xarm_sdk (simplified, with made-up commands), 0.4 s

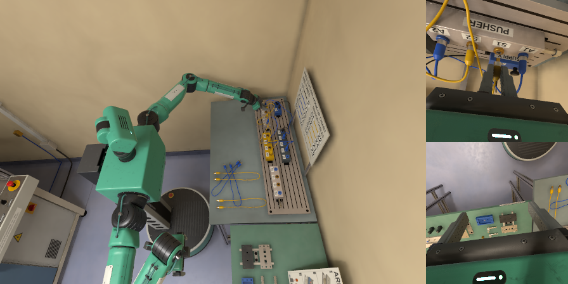R 299 -385 373, 0 0 -100, 0 100 0, 110. L 761 571 100, 71 5 -70, -6 100 1, 14. Base. Camera 527 -484 1298, -10 55 -83, 99 0 -12
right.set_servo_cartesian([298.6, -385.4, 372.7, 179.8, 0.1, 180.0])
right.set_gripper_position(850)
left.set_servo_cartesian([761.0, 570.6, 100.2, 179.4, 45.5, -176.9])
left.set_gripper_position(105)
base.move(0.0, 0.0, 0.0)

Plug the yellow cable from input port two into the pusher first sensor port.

right.set_servo_cartesian([298.6, -385.3, 372.7, 179.8, 0.1, 180.0])
left.set_servo_cartesian([757.2, 568.9, 92.4, 180.4, 45.7, -176.2])
left.set_gripper_position(0)
base.move(0.0, -0.1, 0.0)
